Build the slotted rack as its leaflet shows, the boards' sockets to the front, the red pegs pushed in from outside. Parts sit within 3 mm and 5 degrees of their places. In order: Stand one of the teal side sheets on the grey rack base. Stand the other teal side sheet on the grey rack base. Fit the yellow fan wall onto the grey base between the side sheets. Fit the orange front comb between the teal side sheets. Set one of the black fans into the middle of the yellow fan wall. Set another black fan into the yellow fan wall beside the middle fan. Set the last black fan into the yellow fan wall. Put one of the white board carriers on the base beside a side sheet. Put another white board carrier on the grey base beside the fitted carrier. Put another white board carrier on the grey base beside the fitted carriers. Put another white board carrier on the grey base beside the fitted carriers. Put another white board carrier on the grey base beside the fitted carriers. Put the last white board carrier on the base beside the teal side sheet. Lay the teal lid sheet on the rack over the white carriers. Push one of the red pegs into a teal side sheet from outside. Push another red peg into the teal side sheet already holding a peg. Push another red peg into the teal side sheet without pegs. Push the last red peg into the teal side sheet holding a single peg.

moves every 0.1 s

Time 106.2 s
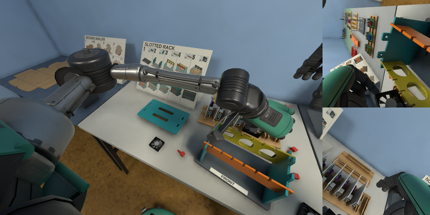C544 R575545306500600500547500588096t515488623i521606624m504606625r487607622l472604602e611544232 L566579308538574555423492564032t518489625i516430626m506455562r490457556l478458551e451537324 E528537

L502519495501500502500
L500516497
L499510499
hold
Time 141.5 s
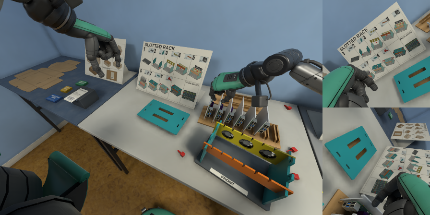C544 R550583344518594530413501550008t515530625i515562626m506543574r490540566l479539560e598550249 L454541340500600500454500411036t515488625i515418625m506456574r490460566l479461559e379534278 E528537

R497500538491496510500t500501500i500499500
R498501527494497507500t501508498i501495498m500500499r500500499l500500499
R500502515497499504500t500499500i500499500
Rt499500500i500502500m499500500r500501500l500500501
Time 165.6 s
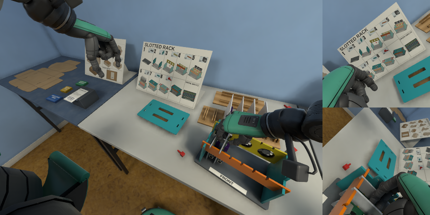C544 R546593304508598516419497559010t515534625i523560625m506559624r490540563l479539558e615548219 L454541340500600500454500411036t515488625i515418625m506456574r490460566l479461559e379534279 E528537

Rm500507502r500500502l500500502
Rr500500502
Rm500507503r500500502
Rm500508503 L499494500
Rr500500501 L499486500
L500483501
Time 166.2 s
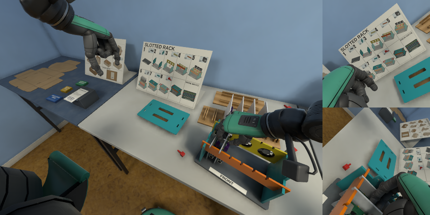C544 R546593304508598516419497559011t515534625i523560625m506560625r490540566l479539560e615548219 L454539340500600500454500411036t515488625i515418625m506456574r490460566l479461559e380533280 E528537

L500485501
L500491501
hold
Rm501508503
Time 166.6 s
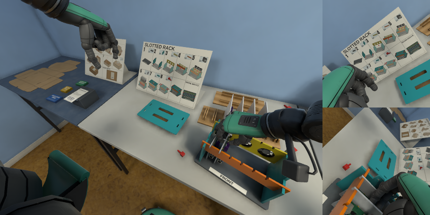C544 R546593304508598516419497559011t515534625i523560625m506560625r490540566l479539560e615548219 L454534340500600500454500411036t515488625i515418625m506456574r490460566l479461559e381533283 E528537

L499500500
hold
R499500501500499500500
hold
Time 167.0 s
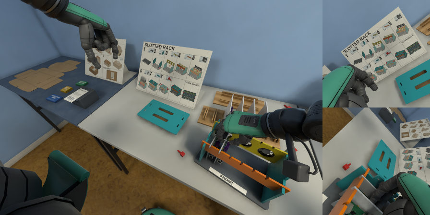C544 R546593304508598516419497559012t515534625i523560625m506561626r490540566l479539560e615548219 L454534340500600500454500411036t515488625i515418625m506456574r490460566l479461559e381533283 E528537

L499500501
Ri501500500
hold
Ri500499500
Rm500506501
hold
Lt500504500i501494501m500500508
Lt500512501i504488501m499492528
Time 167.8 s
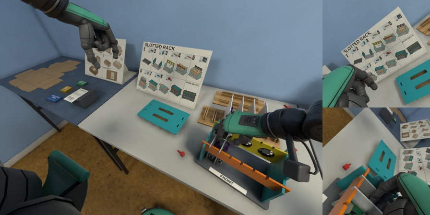C544 R546593304508598517419497559012t515534625i524560626m506560625r490540566l479539560e615548219 L454534340500600500454500411040t515490625i516414626m506457580r490460566l479461559e381533283 E528537

Lt500520500i505481500m499465546
Ri500499499 Lt500519498i506483498m500444539
Lm501455520
Li503496499m501474503
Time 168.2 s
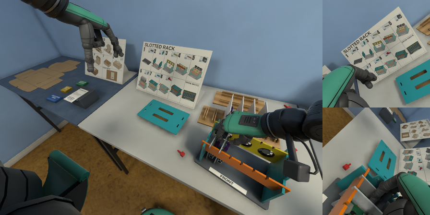C544 R546593304508598517419497559011t515534625i524560625m506560625r490540566l479539560e615548219 L454534340500600500454500411096t515511623i522397625m506404626r490460566l479461559e381533283 E528537

Rm500506502 Lm501487499
hold
R499496500 L504502500500501500500t500496501i500505501m500506500
R500485500500501500500e501491501 L515505500501505501500t500491501i500511501m500513500
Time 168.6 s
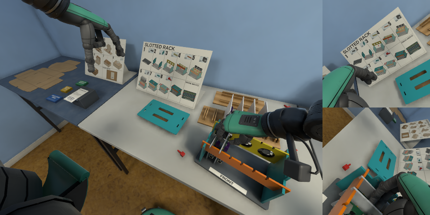C544 R546592304508598517419497559013t515534625i524560625m506563626r490540566l479539560e615548219 L455535340500600500453500412095t515509624i523398625m506400625r490460566l479461559e381532283 E528537

R505472496500504500500e504485494 L530510499502510501500t500486501i500513500m500512500
R517460489499511501500i500500501m500498500 L548515497503515501500t500487500i501511500m500512500
R530455480499518503500m500495499 L561519496504519502500t500489500i500511500m500512500
R542459472498524504500m500495498 L568521495505522502500t500488500i500513500m500512500
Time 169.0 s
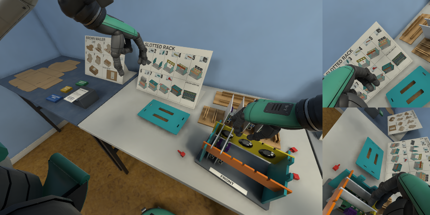C544 R555576298509599515431495572012t515534625i524560626m506562626r490540566l479539560e618541212 L475541339497600505435502424063t515493624i524415625m506416625r490460566l479461559e387531292 E528537

R549466466498529504500 L570521495505523502500t500487500i500512500m500512500
R552469465498531504500 L570522495505522502500t500489500i500512500m500512500e537499540
R552469465498531504500 L570522496505522501500t500490500i500512500m500512500e543498538
R552469465497531504500 L569522496505522501500t500491500i500512500m500512500
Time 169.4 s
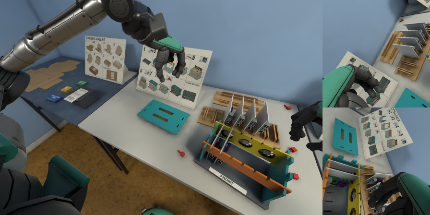C544 R575563284507599509468494595011t515534625i524560626m506561625r490540566l479539560e618535187 L504550338497599512414504449033t515479625i524431626m506432625r490460566l479461559e402530309 E528537

R553470464497531504500 L569522496505523502500t500490500i500511500m500507500
R553469465497531504500 L569522496505523502500t500490500i500506500m500505500
R553470465497531504500 L570522497505522501500t500499499i500502499
R551470466498530504500 L570522497505522501500t500495499i500504499m500506499r500500499l500500499e558505518
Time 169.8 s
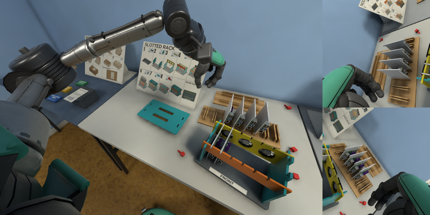C544 R596551270504600503511496599011t515534625i524560626m506561625r490540566l479539560e611532168 L532559337498598519402503478017t515471624i524439625m506439625r490460566l479461559e424532321 E528537

R546473469498528503500 L570522497505522501500t500497500i500501500m500502500r500500501l500501500e560505513
R539477474498524503500 L569521497505522501500t500496499i500501500m500501499r499500500e562506508
R532482479498519502500 L569522497505522501500t500501500i500499500m500498500r500500501l500500501e564509502
R523487486498513501500e499502498 L569521498506523501500t500499500i499500500m499500500e566509496
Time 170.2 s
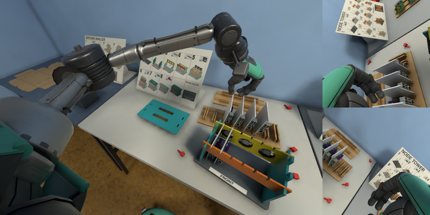C544 R611542260500600501541499591011t515534625i524560626m506561625r490540566l479539560e608532161 L561568336502597525400500510013t515468624i524440625m506440625r490460566l479461560e450535324 E528537

R514491491499508501500 L569521497505523501500t500493499i499503499m500503499r500500498l500499499e567509489
L567522497505522501500t501487496i499506498m500507497r500500497l501500497e569509482
R502499499 L561520498505519501500t500502501i501499501m500499501r500500501l501500500
L549522499504515500500t499506502m500496502r500500502l500500501
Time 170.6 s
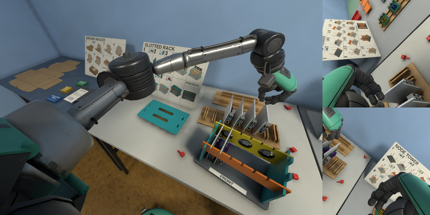C544 R614541258499600500546500589011t515534625i524560626m506561625r490540566l479539560e607532161 L587577335507595529408495538005t516463623i523442625m506443624r490460565l479461559e478538318 E528537

L534522499503511500500
L518521500502506500500
L507515501
L501508502501501499500
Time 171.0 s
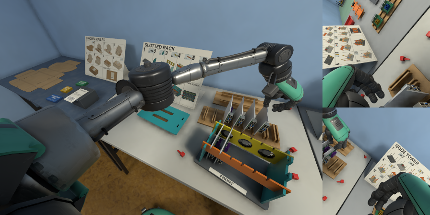C544 R614541258500600500546500589011t515534625i524560626m506561625r490540566l479539560e608532161 L594585335509595531411494545012t515467624i524440626m506440625r490460566l478461559e489542311 E528537

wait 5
L500499500
hold
hold
hold
L499507500500499499500
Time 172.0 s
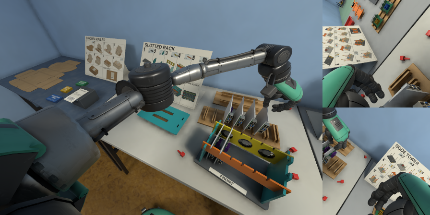C544 R614541258500600500546500589011t515534625i524560626m506561625r490540566l479539560e608532161 L594585335510595531411494545012t515467624i524440626m506440625r490460566l478461559e489542311 E528537

L499514501
L499517501
L500515500t500497500i500504500m500503500
L500510499t500495500i500506500m500505500
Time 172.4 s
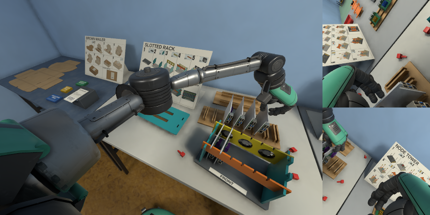C544 R614541258500600500546500589011t515534625i524560626m506561625r490540566l479539560e608532161 L594591335510595531411495544011t515466624i524441626m506440625r490460566l478461559e489545311 E528537

Lt500495500i500506500m500505500
L499501500t500495500i500506500m500505500
Lt500496500m500505500
Lt501497499i499503498m500501499
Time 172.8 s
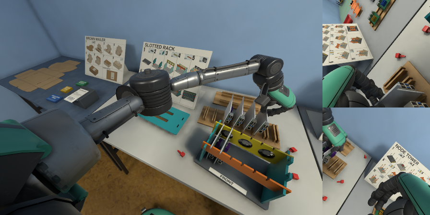C544 R614541258500600500546500589011t515534625i524560626m506561625r490540566l479539560e608532161 L594592335510594531411495544000t515462625i524447627m506446626r490460566l478461559e488546311 E528537

Lt501491496i498505497m500503497r500500498l501500499
Lt502485494i498507497m500505497r500500497l501500497
Lt502485494i498509497m499506497r500500497
L500499500m499506497r500500497l501500497
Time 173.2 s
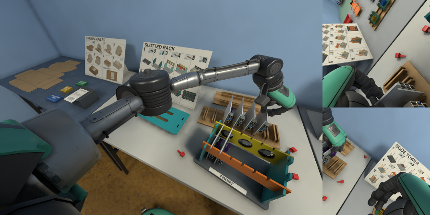C544 R614541258500600500546500589011t515534625i524560626m506561625r490540566l479539560e608532161 L594592335510595531411495544000t515460624i524447626m506447625r490460564l479461557e488546311 E528537

Lr500500497
L500497500r500500497l500500498
L500487500r500500497l500500498
L500473500
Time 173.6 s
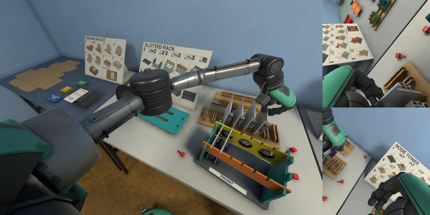C544 R614541258500600500546500589011t515534625i524560626m506561625r490540566l479539560e608532161 L594591335510595531411495544000t515460624i524447626m506447625r490460560l479460554e488545311 E528537

L500455500r500499497l500499498e502476502
L499440499e501466502
L493433495500501500500e494464504
L484436487500503499500r500499499l500499499e484470509
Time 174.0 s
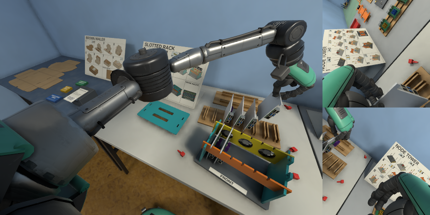C544 R614541258499600500546500589011t515534625i524560626m506561625r490540566l479539560e608532161 L593569334511594531411495545000t515460624i524448626m506446625r490460557l479460552e488533312 E528537

L469452475499505498500e465483519
L455472465498506498500e451495524
L446490458497507498500r499499499l500499499e444505524
L444496456497508497500e445508518
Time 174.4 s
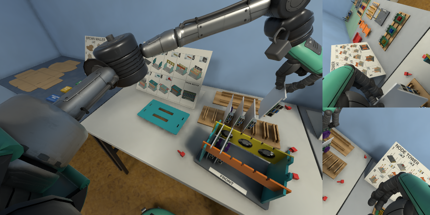C544 R614541258499600500546500589011t515534625i524560626m506561625r490540566l479539560e608532161 L578554322517594529414499552000t515460624i524448626m506446625r490459557l478458551e470529321 E528537

L445502455497508498500e447511513
L448501456497508498500e451509508
L455507462497507499500
L465512471498505499500
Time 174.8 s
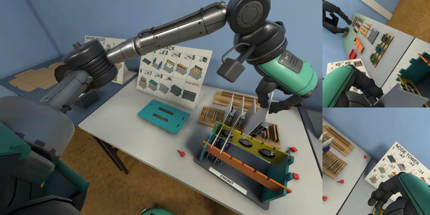C544 R614541258499600500546500589011t515534625i524560626m506561625r490540566l479539560e608532161 L557555304523594525421503561000t515460624i524448626m506446625r490458556l478458551e450533325 E528537

L479516483498503500500
L490516492498502500500
L498511498
L500505499
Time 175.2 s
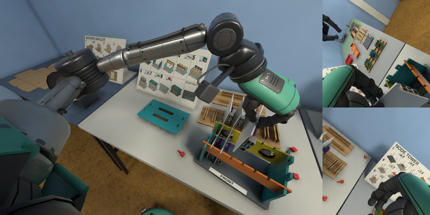C544 R614541258500600500546500589011t515534625i524560626m506561625r490540566l479539560e608532161 L551561299524594522423505563000t515460624i524448626m506446625r490458556l478458551e444537324 E528537

hold
hold
L499501501498499499500
L498502502497499497500
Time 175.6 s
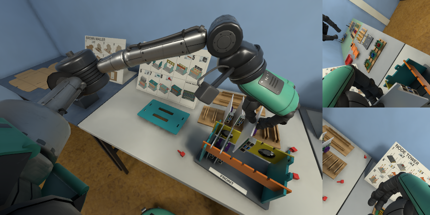C544 R614541258500600500546500589011t515534625i524560626m506561625r490540566l479539560e608532161 L551562299525594522422506563000t515460624i524448626m506446625r490458556l478458551e444538324 E528537

L497503503496499496500
L498503503496499496500
L498506502497499497500
L499510500i497509496r500499500
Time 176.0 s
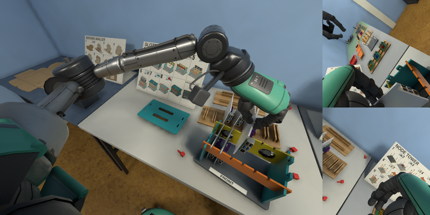C544 R614541258500600500546500589011t515534625i524560626m506561625r490540566l479539560e608532161 L551563300529594517422513561000t515460624i524448626m506446625r490458556l478458551e440541324 E528537

L500518500499500500500
L500525500
L500532501e494511498
L499537501e494513497
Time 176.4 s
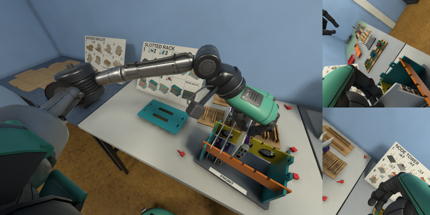C544 R614541258500600500546500589011t515534625i524560626m506561625r490540566l479539560e608532161 L551573301529594516422514561000t514460624i523448626m506446625r490457556l478458551e438545323 E528537

L499538500e495514497
L500535500
L500526500
L500517500
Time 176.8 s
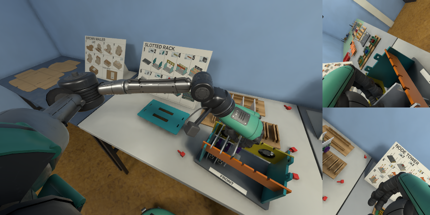C544 R614541258500600500546500589011t515534625i524560626m506561625r490540566l479539560e608532161 L551588301529594516422514561000t514460624i523448626m506446625r490457556l478458551e437551322 E528537

L499508500
hold
hold
hold
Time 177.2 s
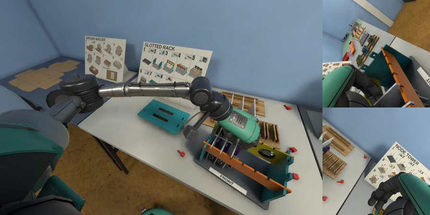C544 R614541258500600500546500589011t515534625i524560626m506561625r490540566l479539560e608532161 L551590301529594516422514561000t514460624i523448626m506446625r490457556l478458551e437552322 E528537

L501499500
L501499499500499499500
L501500499
hold
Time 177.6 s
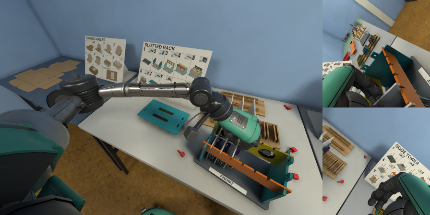C544 R614541258500600500546500589011t515534625i524560626m506561625r490540566l479539560e608532161 L551590301530594517421514560000t514460624i523448626m506446625r490457556l478458551e437552322 E528537

hold
L500500500
L500501500
L500504500
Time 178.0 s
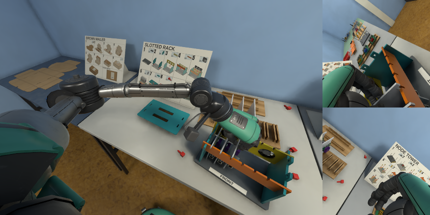C544 R614541258500600500546500589011t515534625i524560626m506561625r490540566l479539560e608532161 L551590301530594517421514560000t514460624i523448626m506446625r490457556l478458551e437552322 E528537

L500505500
L500506500
L500505499
L499506499
